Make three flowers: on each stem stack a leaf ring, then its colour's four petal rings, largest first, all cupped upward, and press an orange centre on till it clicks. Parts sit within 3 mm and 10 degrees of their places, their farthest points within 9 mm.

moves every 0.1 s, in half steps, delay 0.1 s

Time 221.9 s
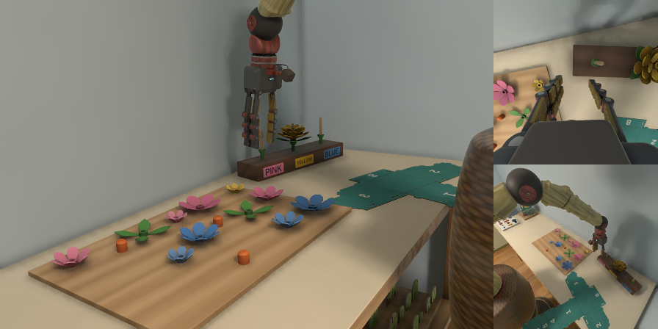C515 R503560532493599508570499571057e558426458

R450530417500510500500
R455528425500510500500
R461522438499510502500
R476516457499508502500
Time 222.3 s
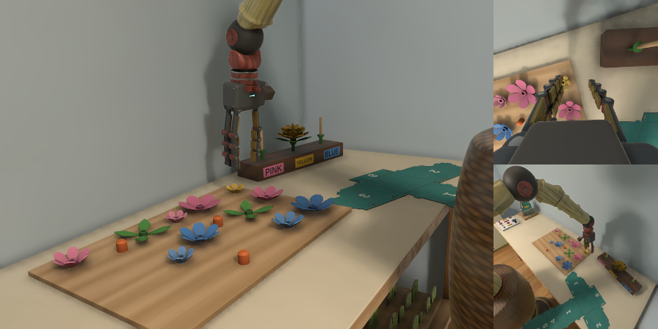C515 R492567514494599509576499565057e551427451

R487508474
R495502488497502501500
hold
Re491502509
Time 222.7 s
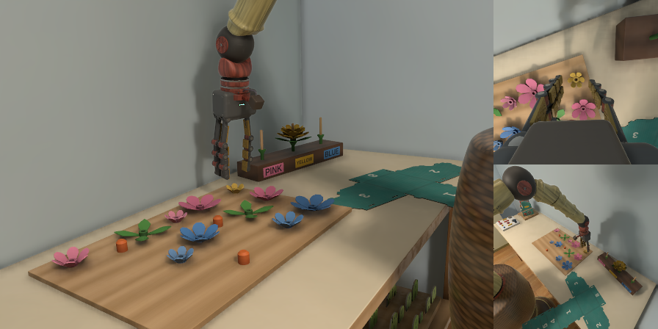C515 R488570507494599508578500562057e548428448

hold
hold
R504516500
R505532503500498500500
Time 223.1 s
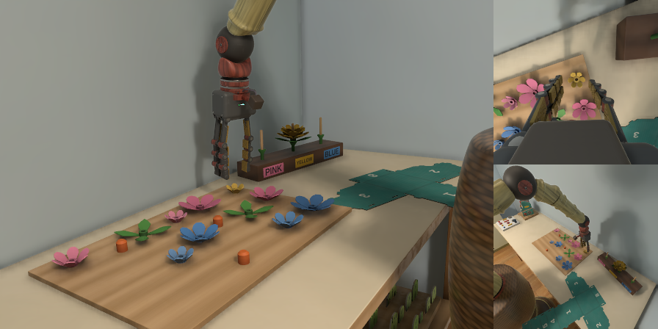C515 R488570507493599508578500562057e547427449

R504540502
R501532503
R503520499
R503502499502500501500
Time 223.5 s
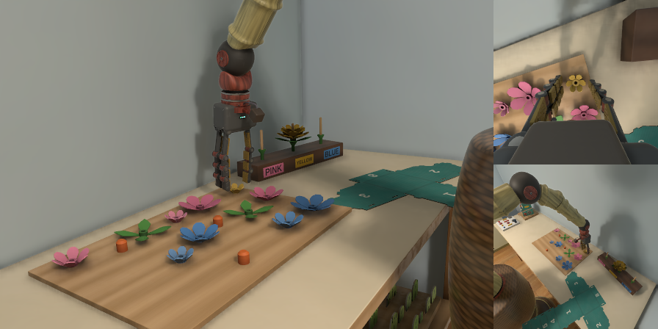C515 R488578508494600507578500563057e545433451

hold
R503496499500500500483
hold
hold
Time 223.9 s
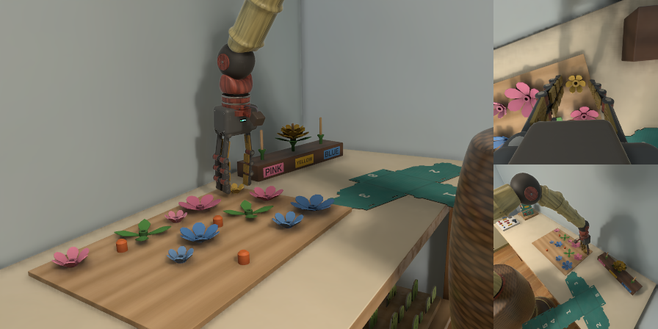C515 R488578508494599508578500563057e545433451

hold
hold
hold
hold
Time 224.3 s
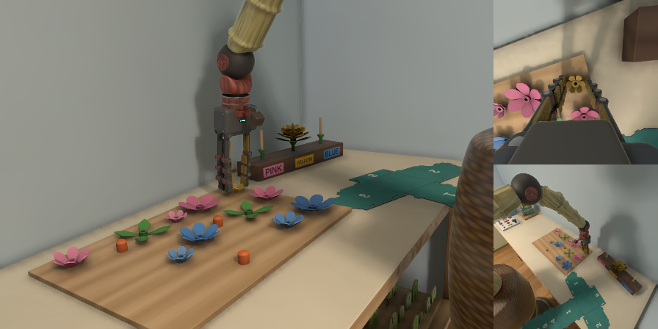C515 R488578508494599508578500563040e545433451

R503496499
R503492499
R503482499
R503470499
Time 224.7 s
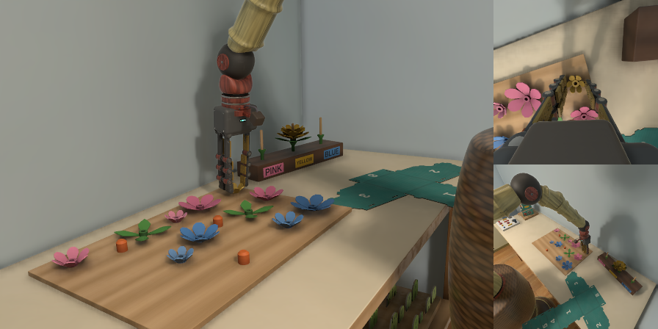C515 R488578508494599508578500563040e545433451

R505466498
R514466496500502500500
R532462499500504500500
R551454512500506500500
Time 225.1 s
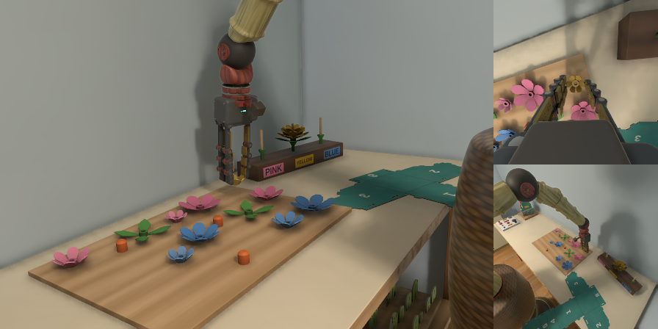C515 R489572507494599508578500562040e547428449

R563448535500508500500
R567446557500508500500
R563448571500506500500
R556452581500506500500
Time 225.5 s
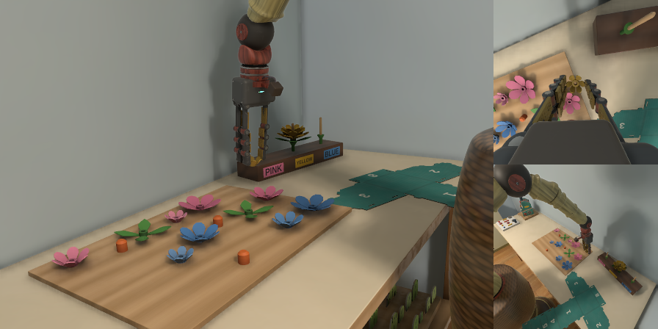C515 R501562514494599509581500558040e556421450

R551454585498508499500
R549458586498508499500
R547460590501506498500
R546466591503506499500
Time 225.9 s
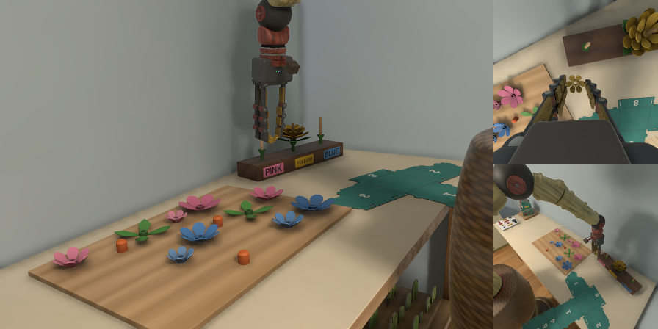C515 R512553532494599508584501554040e564420457

R542468594502506501500
R539472595500508500500
R535476594501508498500
R532482591503506499500
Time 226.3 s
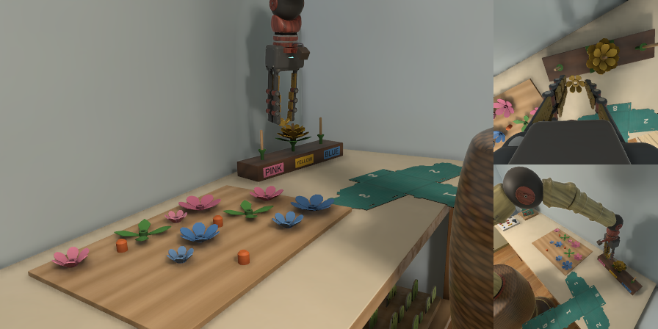C515 R521547553494599508587501550040e569425466

R527488576503506499500
R521492562503506499500
R512494541502506501500
R508496523502504501500
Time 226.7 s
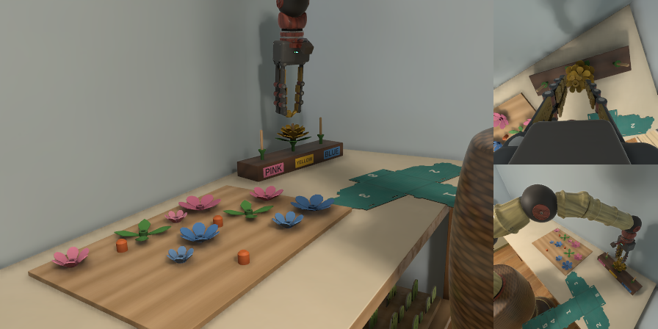C515 R527545571495600509589500546040e571435475

R503498506
R500496500
hold
hold
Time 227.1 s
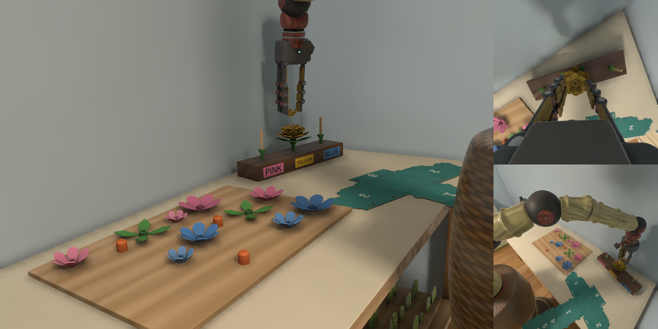C515 R528545574495599509590500544040e571437477

R504502489
R506506481501500498500
R507510479
R505510482
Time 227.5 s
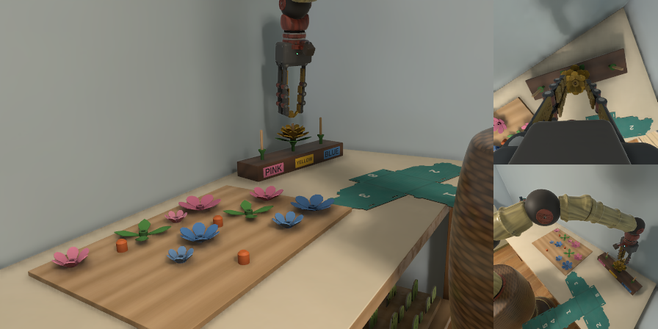C515 R529546573496599509590500544040e572436476

R503512490
R501508498
R500506500
R498506499
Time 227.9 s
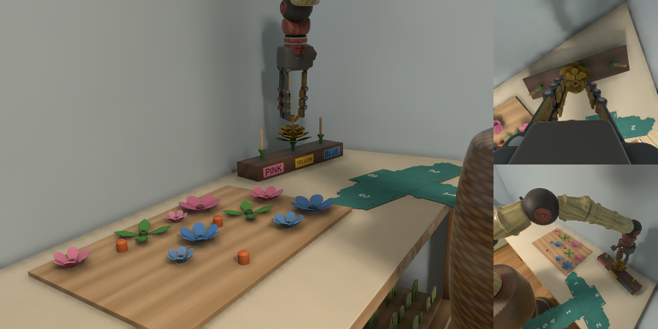C515 R529549571496599510590499544040e572436476

R499506497
R500510496
R500514496
R500516496500500500514
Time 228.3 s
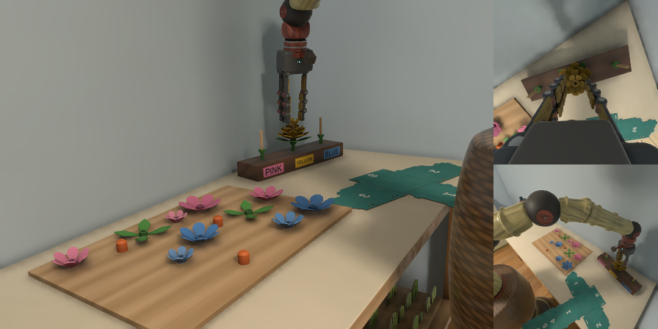C515 R529551571496599510590499544040e571438477

R501508498
R501500498
hold
R500496496
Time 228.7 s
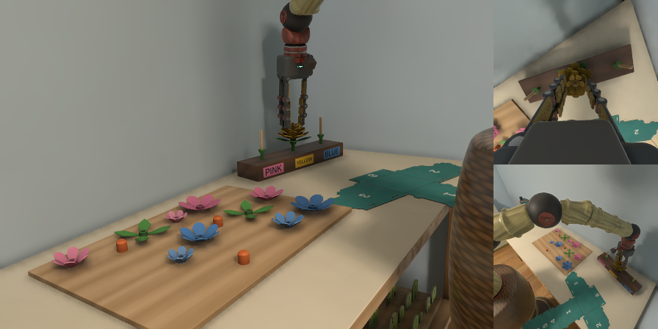C515 R529554571496599509590499544040e571439477

hold
hold
hold
hold
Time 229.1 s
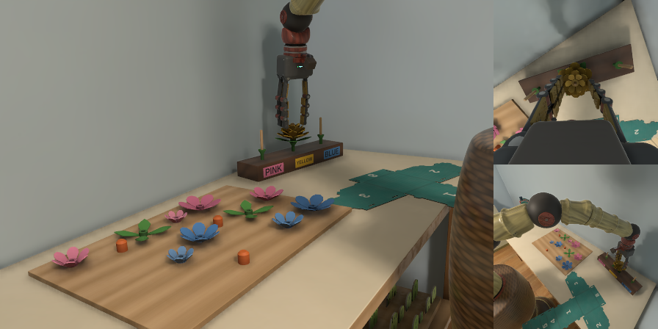C515 R529554571496599509590499544054e571439477

hold
hold
hold
R499484497
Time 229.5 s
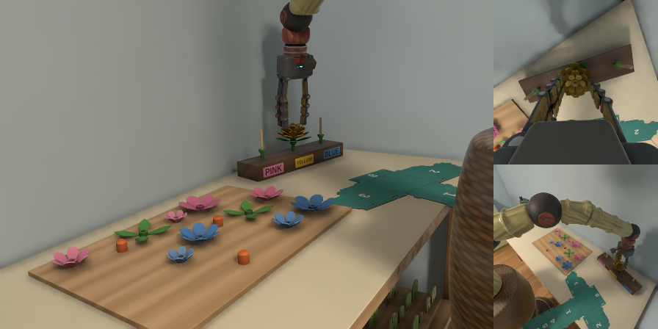C515 R529554571496599509590499544054e571439477

R500472496
R499464490
R495464479500500500476
R483476456498502499500
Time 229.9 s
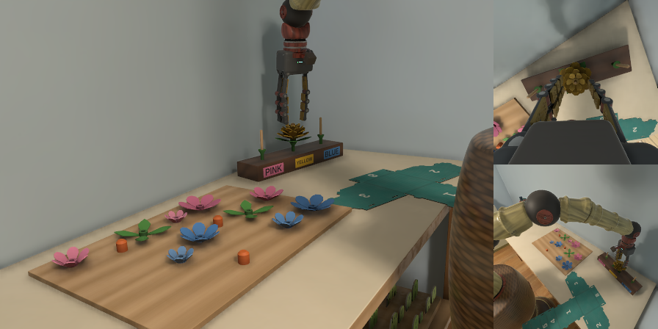C515 R529550571496599510590499544054e571436476

R471490432
R464500412
R460504403498500499500
R459510400496500498500
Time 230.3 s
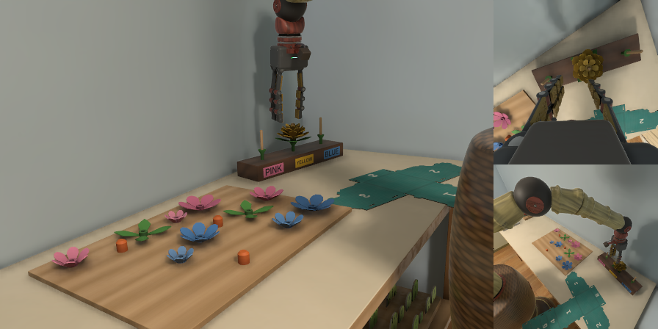C515 R524548558496600509590499543053e569428469

R458514402
R460516403496500500500
R461516401496502500500
R461516401
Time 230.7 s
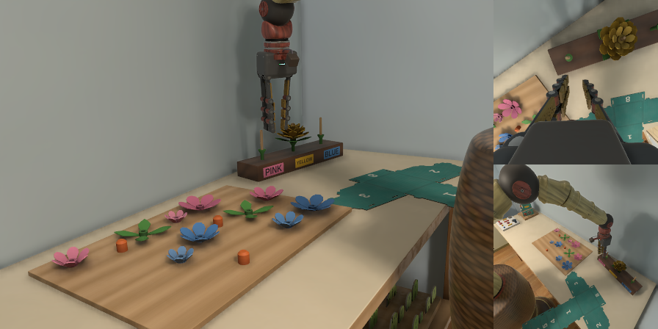C515 R515551537497600507590499543030e564422459

R459518400496500498500
R461518401
R459518404496500500500
R462520404
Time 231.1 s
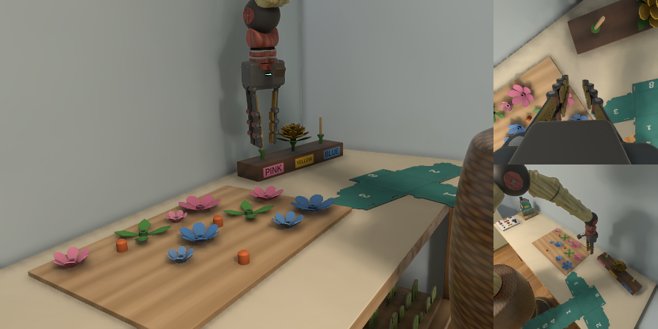C515 R505556516498600506590499543030e558418450

R462520404497502501500
R462520404496502500500
R462520404
R462522404
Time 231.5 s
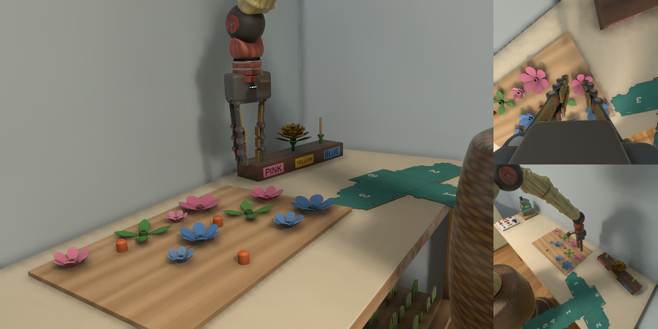C515 R497561495499600504591499542030e552417441

R462522404497500501500
R463522405496500500500
R462520408
R466518417496502500500
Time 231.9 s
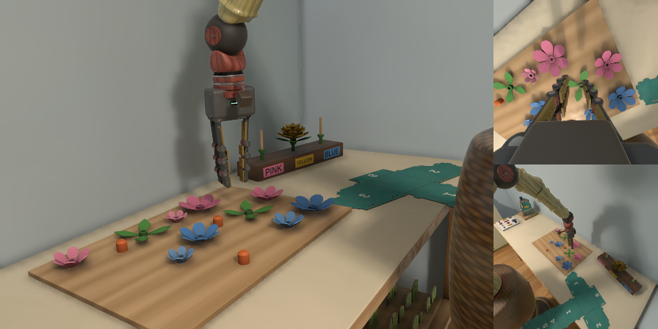C515 R488566474500600503591499542031e545418433

R475514429
R483508452
R491504470497500501500
R498500487
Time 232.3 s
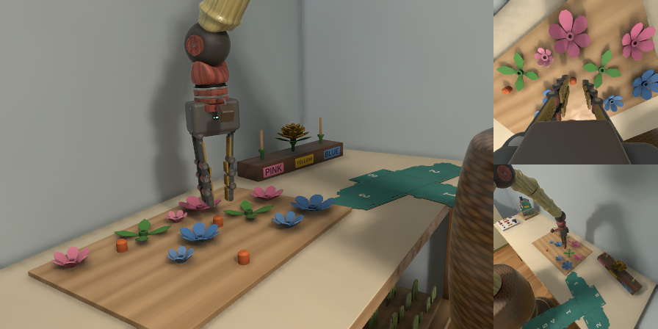C515 R481570459500600501591499541030e540419426

Re484506507
hold
hold
hold
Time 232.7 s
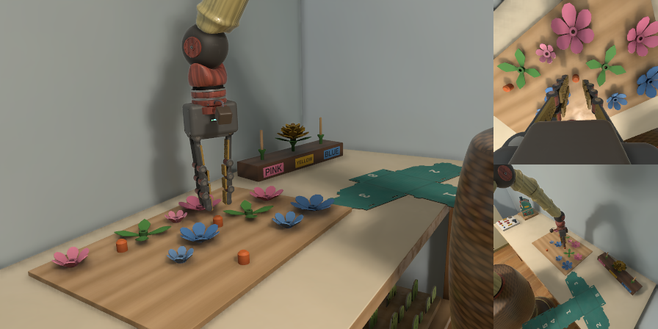C515 R481570457500600500591500541030e539419426

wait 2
R504496502
hold
R504496502
hold
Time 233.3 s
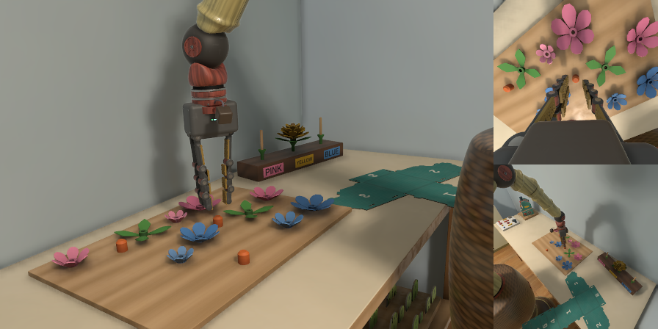C515 R481570458500600500591500541030e539419426

hold
R502514501
R502530501
R504534500
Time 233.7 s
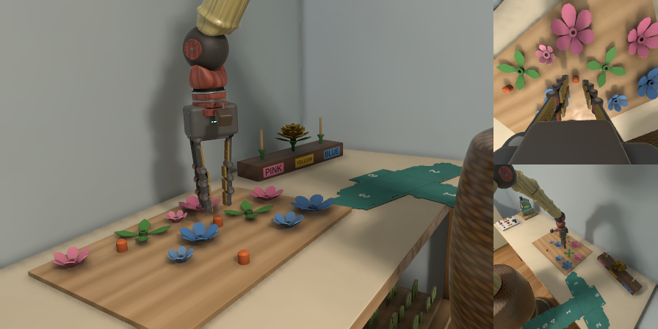C515 R481573458500600500591500541030e539420426

R504526500500500500470
R504516500
R503508499
hold
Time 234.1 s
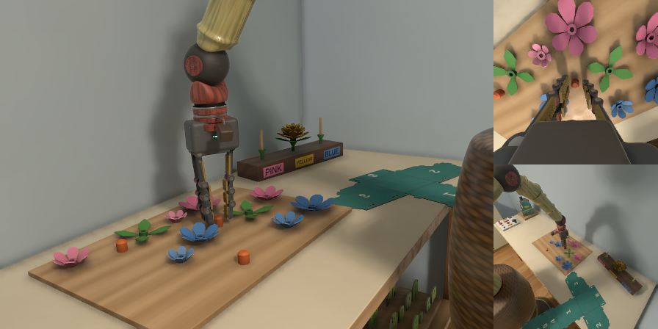C515 R481578458500600500591500541030e536424428

hold
hold
hold
hold
